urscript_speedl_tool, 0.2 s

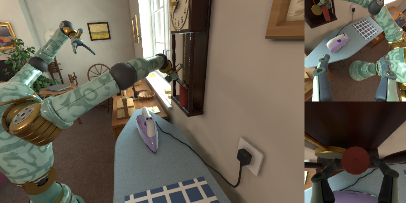R 138 235 700, 64 76 14, 21 0 -98, 56, tips 0 -34 97, 0 33 97. L -325 50 741, 56 67 -49, -52 -18 -84, 83, tips 0 50 96, 0 -49 97. Camera 1385, -3 40 91, 100 7 0

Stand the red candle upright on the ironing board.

speedl(in_tool([-0.008, 0.000, 0.009, 0.00, 0.00, 0.00]), a=5) # right
rq_move(83) # right
set_thumb([0.000, 0.000, 0.000]) # right
set_index([0.000, 0.000, 0.000]) # right
speedl(in_tool([0.000, 0.000, 0.000, 0.00, 0.00, 0.00]), a=5) # left
rq_move(0) # left
set_thumb([0.000, 0.000, 0.000]) # left
set_index([0.000, 0.000, 0.000]) # left
